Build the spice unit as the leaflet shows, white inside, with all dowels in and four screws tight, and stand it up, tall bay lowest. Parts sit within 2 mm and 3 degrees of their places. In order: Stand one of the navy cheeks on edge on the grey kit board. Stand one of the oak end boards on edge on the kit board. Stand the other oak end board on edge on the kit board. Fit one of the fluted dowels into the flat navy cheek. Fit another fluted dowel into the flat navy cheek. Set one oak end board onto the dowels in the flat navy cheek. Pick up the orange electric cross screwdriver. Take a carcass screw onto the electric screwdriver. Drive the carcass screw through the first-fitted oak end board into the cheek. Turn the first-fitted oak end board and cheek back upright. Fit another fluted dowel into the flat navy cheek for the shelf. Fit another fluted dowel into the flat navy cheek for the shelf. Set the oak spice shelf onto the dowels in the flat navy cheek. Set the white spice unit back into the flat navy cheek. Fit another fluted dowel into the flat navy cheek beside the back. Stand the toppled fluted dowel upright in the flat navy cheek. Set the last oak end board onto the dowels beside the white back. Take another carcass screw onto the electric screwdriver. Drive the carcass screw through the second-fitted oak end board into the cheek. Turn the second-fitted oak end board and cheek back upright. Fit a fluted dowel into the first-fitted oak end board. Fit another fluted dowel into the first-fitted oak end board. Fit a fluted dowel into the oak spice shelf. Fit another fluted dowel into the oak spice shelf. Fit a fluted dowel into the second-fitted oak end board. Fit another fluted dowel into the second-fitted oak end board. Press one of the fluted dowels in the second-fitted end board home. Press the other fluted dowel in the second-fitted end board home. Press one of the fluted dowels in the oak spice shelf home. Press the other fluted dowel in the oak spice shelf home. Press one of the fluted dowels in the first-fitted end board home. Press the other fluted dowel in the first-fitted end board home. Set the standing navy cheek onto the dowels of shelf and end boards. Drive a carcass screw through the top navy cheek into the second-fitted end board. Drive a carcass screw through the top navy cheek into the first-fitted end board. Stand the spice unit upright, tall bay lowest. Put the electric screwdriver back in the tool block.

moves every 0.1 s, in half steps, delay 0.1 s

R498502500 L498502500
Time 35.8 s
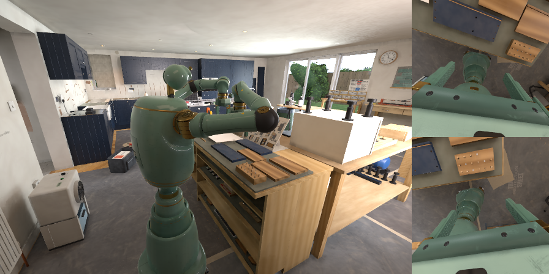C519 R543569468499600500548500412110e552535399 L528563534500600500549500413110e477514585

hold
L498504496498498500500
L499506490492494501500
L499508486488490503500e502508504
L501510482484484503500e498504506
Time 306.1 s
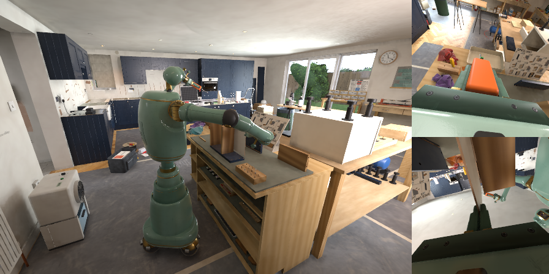C519 R567582540462498592408499462002e531548464 L481519714579549537541503409042e393550689

R494504500
R492508499504500498500
R490510499504498498500
R490510501
hold
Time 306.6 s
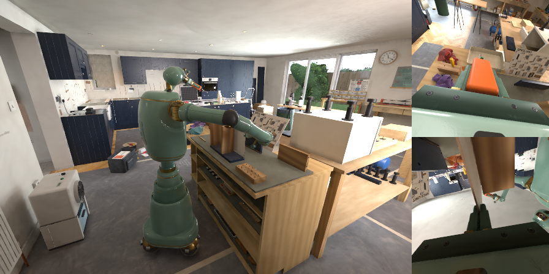C519 R566583540461498592408500461002e530549464 L481519714579549537541503409042e393550689

R496504500
hold
R498502498
hold
hold
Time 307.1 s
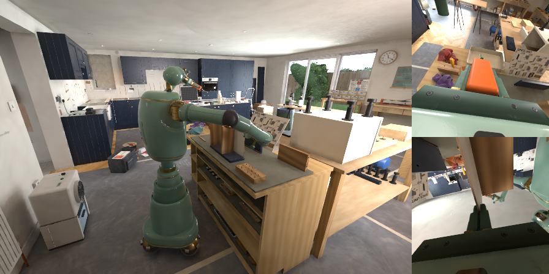C519 R565584541461498592408500461002e530549464 L481519714579549537541503409042e393550689

R498500496
hold
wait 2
R500504500502502500500
R500504502
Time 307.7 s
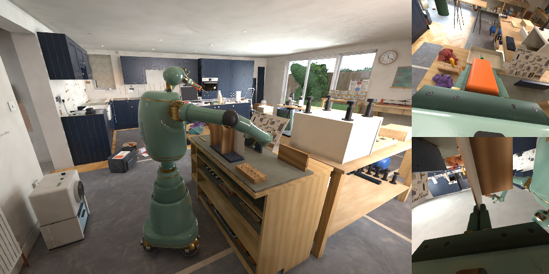C519 R565584540461498592408500461002e530549463 L481519714579549537541503409042e393550689

R498502500500500502500
hold
R498502500
hold
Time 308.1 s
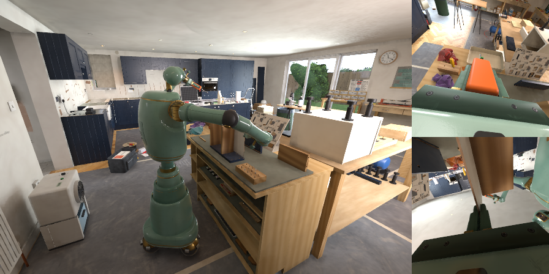C519 R565584541462498592408499462002e530548463 L481519714579549537541503409042e393550689

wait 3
R500504500
R500506500504500500500
R500508498
R498506498
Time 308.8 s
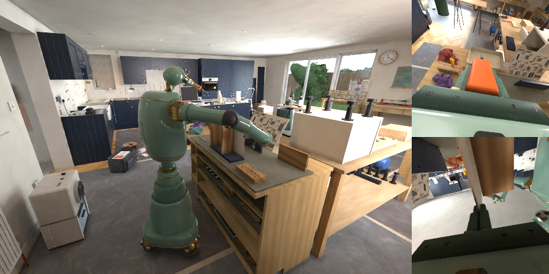C519 R566585541462498592408500462002e530549464 L481519714579549537541503409042e393550689

R494504498
R494504498
hold
R500504500
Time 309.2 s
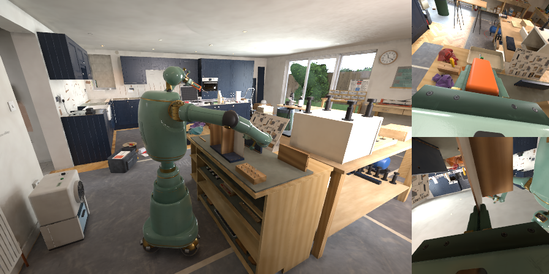C519 R565586540462498592408500462002e530549463 L481519714579549537541503409042e393550689

R502504502
R502504500
hold
R498502500
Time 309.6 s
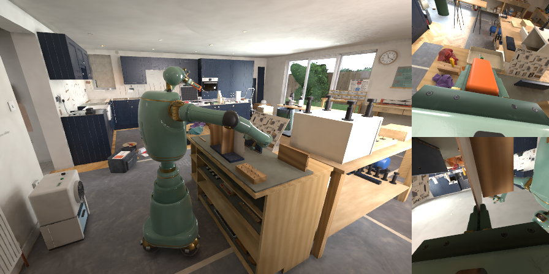C519 R566586541461498592408500461002e531550464 L481519714579549537541503409042e393550689

R496504500
R496504498
R500506496
R502506496504500500500
R502508498
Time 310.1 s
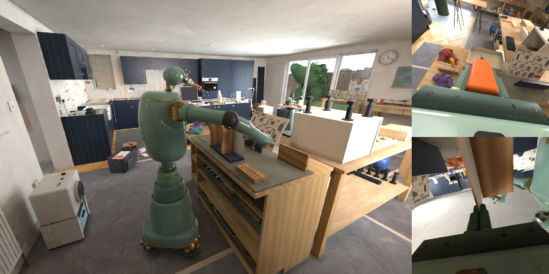C519 R565587540462498592408500462002e531550464 L481519714579549537541503409042e393550689

R500508498
R496506496504502500500
R496504496
R498504496
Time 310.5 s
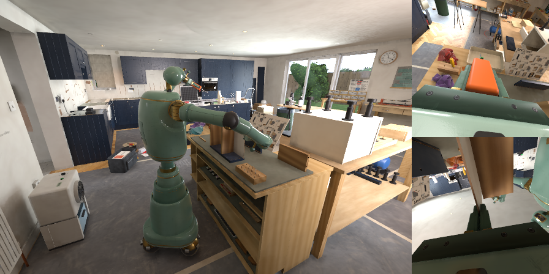C519 R565588540462496592408500462002e531551464 L481519714579549537541502409042e393550689

R500504498
R502504500
hold
hold
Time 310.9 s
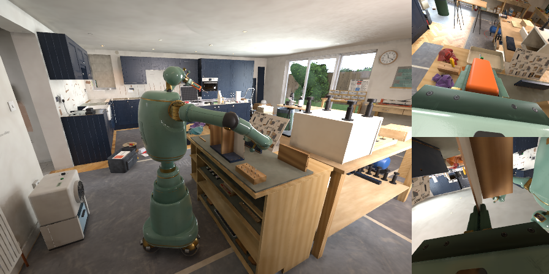C519 R566588539462496592408500462002e531552465 L481519714579549537541503409042e393550689

hold
hold
hold
R500504500
hold
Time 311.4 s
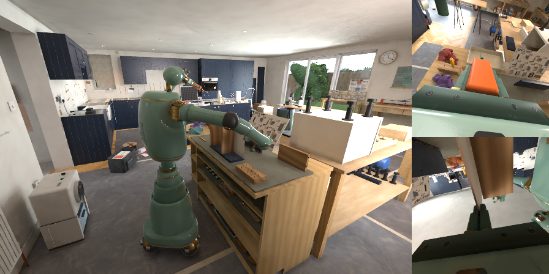C519 R566588540462496592408500462002e531552465 L481519714579549537541503409042e393550689

hold
hold
R500502502
R498502506502500500500
R495502508
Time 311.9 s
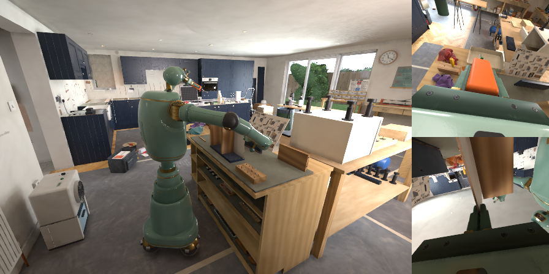C519 R566588540462496592408500462002e531552465 L481519714579549537541503409042e393550689

R495500508
R498500506
R500502504
R498502502504500500500
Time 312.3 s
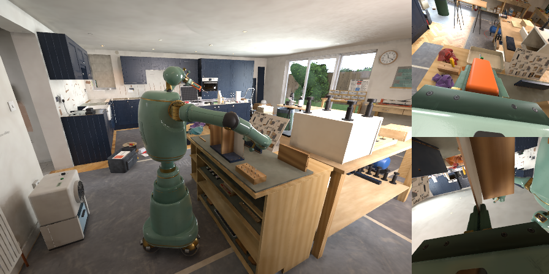C519 R565588542462496592408500462002e531552465 L481519714579549537541503409042e393550689

R498502502
R496502502
R496502502502500498500
R496502502
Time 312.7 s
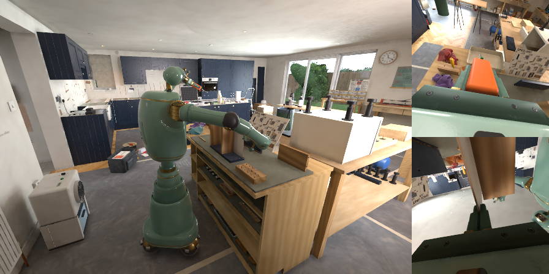C519 R565588542462495592408500461002e531552466 L481519714579549537541503409042e393550689

R498502502
R500502502
R500502504502500500500
hold
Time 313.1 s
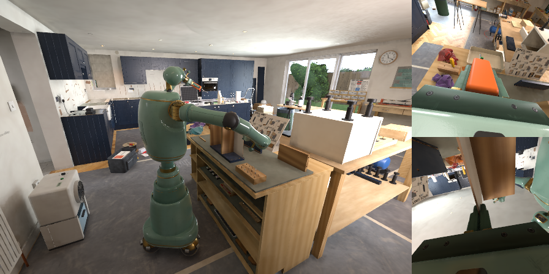C519 R565588543462495592408500461002e531552466 L481519714579549537541503409042e393550689

R498502504
hold
R498502502
hold
